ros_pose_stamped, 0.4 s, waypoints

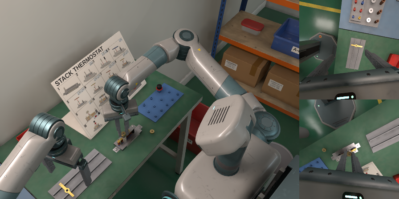R 491 21 74, 0 0 -100, 49 87 0, 18. L 425 299 171, 0 0 -100, 90 43 0, 128. Base. Camera -79 407 1026, 49 -46 -74, -69 -72 -1
right_pose: {position: {x: 0.4910, y: 0.0207, z: 0.0735}, orientation: {x: -0.254, y: -0.967, z: 0.000, w: 0.001}}
right_gripper: {position: 0.0184}
left_pose: {position: {x: 0.4250, y: 0.2986, z: 0.1710}, orientation: {x: -0.533, y: -0.846, z: 0.002, w: 0.001}}
left_gripper: {position: 0.1280}
base: {forward: 0.0000, left: 0.0000, turn_left: 0.000}

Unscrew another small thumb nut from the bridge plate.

right_pose: {position: {x: 0.4912, y: 0.0211, z: 0.0734}, orientation: {x: 0.252, y: -0.968, z: 0.001, w: 0.001}}
right_gripper: {position: 0.0097}
left_pose: {position: {x: 0.4250, y: 0.2984, z: 0.1709}, orientation: {x: -0.533, y: -0.846, z: 0.002, w: 0.001}}
